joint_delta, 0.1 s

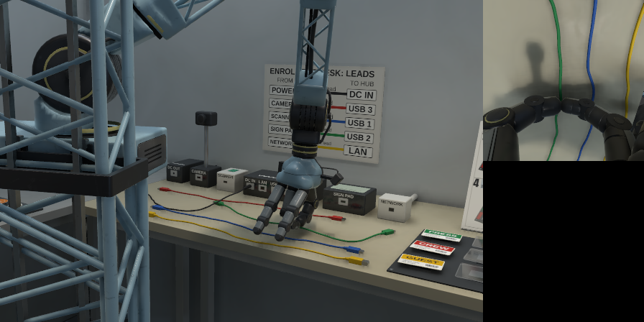R joints 74 48 34 123 -55 28 -153, 424 -358 18, -1 6 -100, -91 41 3, 0, tips 0 -15 158, 30 126 155, 0 5 161, -30 125 157. Torso joints 547. Camera -802 -481 419, 96 21 -19, 21 -98 2

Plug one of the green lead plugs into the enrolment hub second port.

R529493490515493487485500t500501499i500500500m500498499r500502498
